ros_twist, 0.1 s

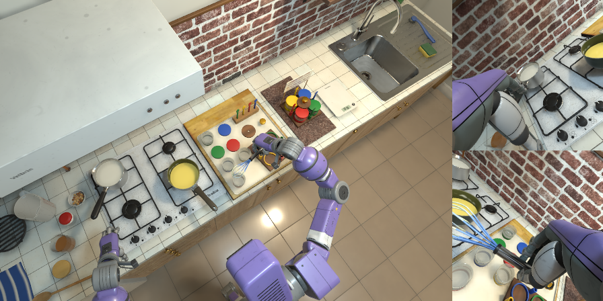R 540 -333 303, 7 1 -100, 98 17 7, 10, tips 16 33 124, 24 58 126, 7 58 125, -10 43 56. L 540 340 304, 7 -1 -100, -98 17 -7, 96, tips 15 12 123, 21 -106 124, 4 -106 125, -13 -107 122. Base. Camera 239 67 1411, 32 -23 -92, -58 -81 1

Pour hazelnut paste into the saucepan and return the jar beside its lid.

right_twist: {linear: {x: 0.000, y: 0.000, z: 0.000}, angular: {x: 0.00, y: 0.00, z: 0.00}}
right_gripper: {position: 0.000}
right_thumb: {thumb_x: 0.000, thumb_y: 0.000, thumb_z: 0.000}
right_index: {index_x: 0.000, index_y: 0.000, index_z: 0.000}
right_middle: {middle_x: 0.000, middle_y: 0.000, middle_z: 0.000}
right_ring: {ring_x: 0.000, ring_y: 0.000, ring_z: 0.000}
left_twist: {linear: {x: 0.000, y: 0.000, z: 0.000}, angular: {x: 0.00, y: 0.00, z: 0.00}}
left_gripper: {position: 0.096}
left_thumb: {thumb_x: 0.000, thumb_y: 0.000, thumb_z: 0.000}
left_index: {index_x: 0.000, index_y: 0.000, index_z: 0.000}
left_middle: {middle_x: 0.000, middle_y: 0.000, middle_z: 0.000}
left_ring: {ring_x: 0.000, ring_y: 0.000, ring_z: 0.000}
cmd_vel: {linear: {x: -0.004, y: 0.137}, angular: {z: -0.04}}
